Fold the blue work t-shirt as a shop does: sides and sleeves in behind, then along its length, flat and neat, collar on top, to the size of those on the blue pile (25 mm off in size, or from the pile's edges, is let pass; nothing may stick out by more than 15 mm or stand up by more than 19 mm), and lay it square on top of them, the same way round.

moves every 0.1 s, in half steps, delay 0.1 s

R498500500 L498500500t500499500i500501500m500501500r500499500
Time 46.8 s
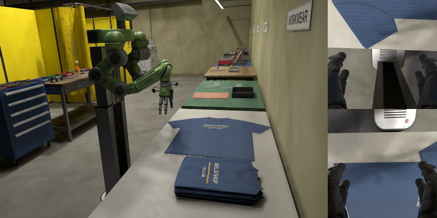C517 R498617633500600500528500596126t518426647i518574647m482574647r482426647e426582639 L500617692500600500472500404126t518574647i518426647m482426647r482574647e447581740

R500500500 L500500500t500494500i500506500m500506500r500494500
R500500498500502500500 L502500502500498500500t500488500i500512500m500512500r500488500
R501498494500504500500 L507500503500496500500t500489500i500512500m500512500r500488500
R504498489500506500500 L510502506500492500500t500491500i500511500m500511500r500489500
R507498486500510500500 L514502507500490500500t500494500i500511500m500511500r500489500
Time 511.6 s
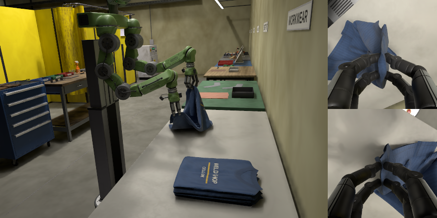C517 R514624632512599507484495599000t519492647i518509648m482508648r482492648e432583629 L547595697505600498580497560001t519508645i518491644m482489645r482508644e474559716

R486448462489474494500 L494484518501518494500
R485448458489472494500 L492484520501520494500
R484448456489472496500 L491484523501522494500t499480489
R482448455489470496500 L489484525501522494500
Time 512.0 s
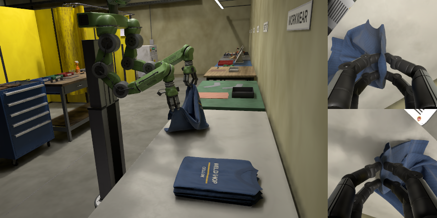C517 R511613624516599503465503594000t519492647i518509648m482508648r482492648e430579628 L546592701509600497587493548001t519508645i518491644m482490645r482508644e471558718

R482450455489470494500 L489482525500522492500
R483452452489470494500e499498494 L490480527500522492500
R483452452489470494500e503498495 L488482527502524491500
R483454452487468497500e499484494 L486480528502524489500e479514509
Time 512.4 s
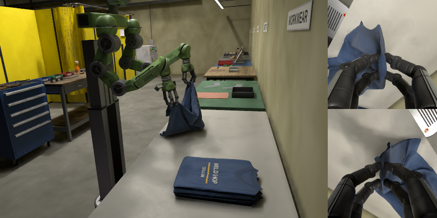C517 R508602614519598499446512583000t519492647i518509648m482508648r482492648e428576627 L544589706514599495594488533001t519508645i518491644m482490645r482508644e466558720

R483454450487468497500e491466496 L484480528502524489500
R481458453489470496500e489466496 L484482530504524489500
R482460455489472496500 L484480530504524489500e483512508
R484462454487472497500 L484482528504524489500e483512508
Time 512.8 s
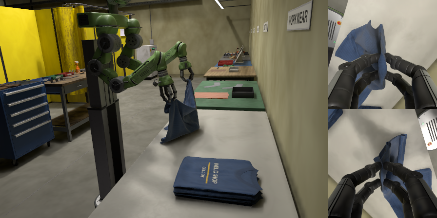C517 R505593604523597495429520568000t519492647i518509648m482508648r482492648e427571626 L542585712521598494597480516001t519508645i518491644m482490645r482508644e461560722

R484462456489472494500 L485482526504522491500
R485464458489474494500e499492496 L487482523504522491500
R486468462489476494500 L489484523502522491500
R486470466489478496500 L488486521504520491500
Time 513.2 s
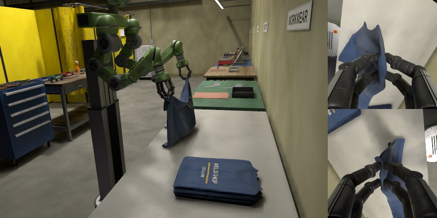C517 R502586594527596492418527551000t519492647i518509648m482508648r482492648e426568626 L539581718527596492596473499001t519508645i518491644m482490645r482508644e457561724

R485472469491478496500 L490486519504518491500
R485474470490480494500 L490486519504518491500
R488478474490482494500 L489488517504516491500e490508502
R489482478493486495500 L491490514503514493500e495512503
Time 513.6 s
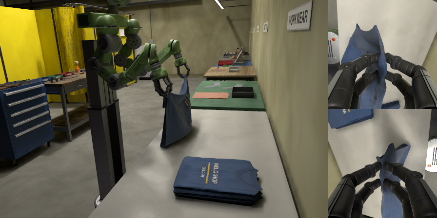C517 R500580588532594491413533536000t519492647i518509648m482508648r482492648e425566625 L538578722532594491593467486001t519508645i518492644m482490645r482508644e453562725

R490482482495488497500 L492492512503512495500e497510503
R493486485495490497500 L496492509503510495500e494504501
R493490487495492497500 L495494507501508496500e494502501
R494492491498494498500 L495494507
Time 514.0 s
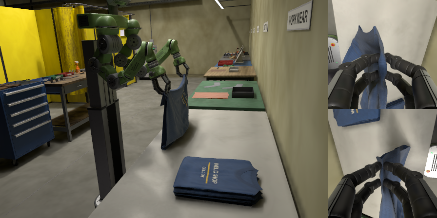C517 R498577584535593490411537527000t519492647i518509648m482508648r482492648e425565624 L537577724535593490590463478001t519508645i518492644m482490645r482508644e452564725

R495494495498496498500 L495496505502502498500
hold
hold
L498498500
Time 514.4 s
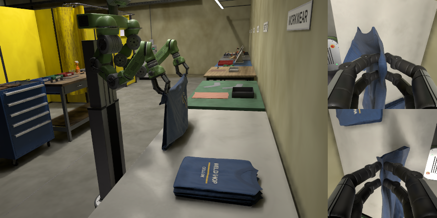C517 R498576583536593490411538524000t519492647i518509648m482508648r482492648e425565624 L536577724536593490589462476001t519508645i518492644m482490645r482508644e451564725

hold
hold
hold
hold
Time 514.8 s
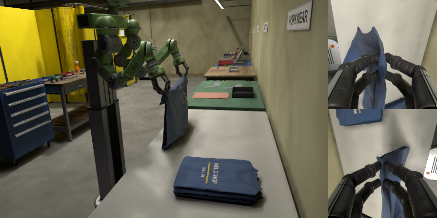C517 R498576583536593490411538524000t519492647i518509648m482508648r482492648e425565624 L536576724536593490590462476001t519508645i518492644m482490645r482508644e451564725

hold
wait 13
B498500500
B491500500
B478500500
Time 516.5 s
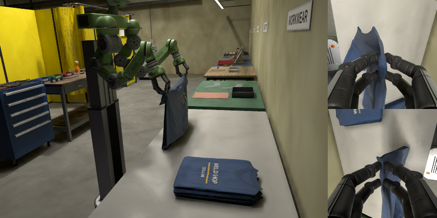C517 R498577583536593490411538524000t519492647i518509648m482508648r482492648e424565624 L536577724536593490590462476001t519508645i518492644m482490645r482508644e451564725

B464500501
B453500501
B445500501
R488494503 B440500501
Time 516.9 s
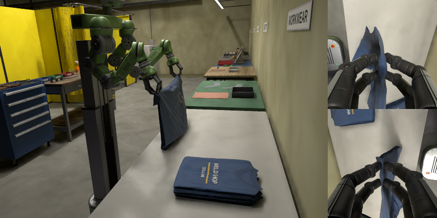C517 R483577587536593490411538524000t519492647i518509648m482508648r482492648e411565628 L521577729536593490590463476001t519508645i518492644m482490645r482508644e438564728

B440500501
B445500501
B453500501
B463500501
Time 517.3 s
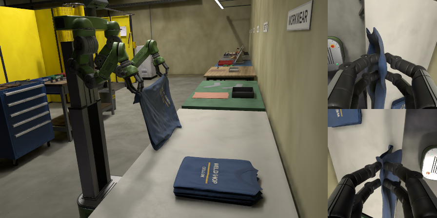C517 R458576594537592490411538524000t519492647i518509648m482508648r482492648e388565634 L495576736537592490589462477001t519508645i518492644m482490645r482508644e414564735

B475500501
B489500500
Lr500471483
hold
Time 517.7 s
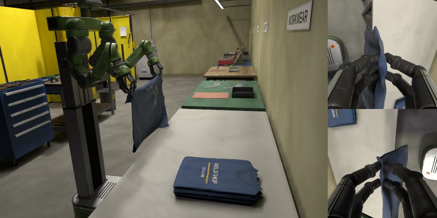C517 R449576597537592490411538524000t519492647i518509648m482508648r482492648e377565637 L486576738537592490589462477001t519508645i518492644m482490645r482508644e403564738

Li500529483
hold
hold
hold
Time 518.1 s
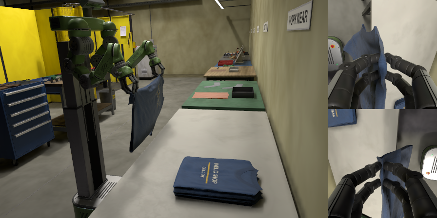C517 R452577596536593490410538524000t519492647i518509648m482508648r482492648e377565637 L489577737536593490590463477001t519508645i518492644m482490645r482508644e403564738

hold
L500500500
hold
hold
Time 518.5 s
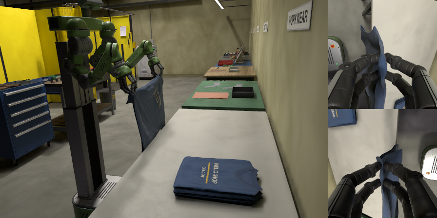C517 R450576596537592490411538524000t519492647i518509648m482508648r482492648e377565637 L488576738537593490590462477001t519508645i518492644m482490645r482508644e403564738

R500500500
hold
hold
hold
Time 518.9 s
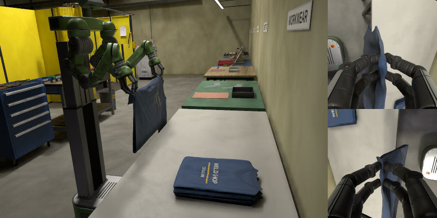C517 R451576596536593490411538524000t519492647i518509648m482508648r482492648e377565637 L488577738536593490590462477001t519508645i518492644m482490645r482508644e403564738

hold
hold
hold
hold
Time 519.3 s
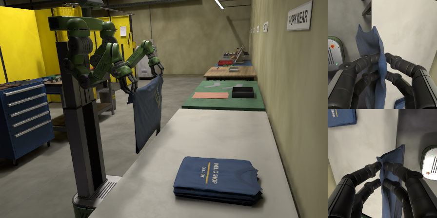C517 R451576596536593490411538524000t519492647i518509648m482508648r482492648e377565637 L488577738536593490590462477001t519508645i518492644m482490645r482508644e403564738

hold
hold
hold
hold
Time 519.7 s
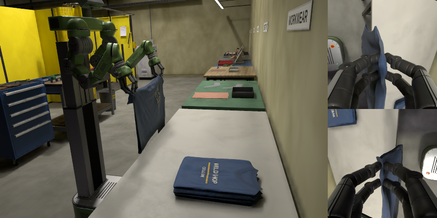C517 R451576596536593490411538524000t519492647i518509648m482508648r482492648e377565637 L488577738536593490590462477001t519508645i518492644m482490645r482508644e403564738

hold
hold
hold
hold
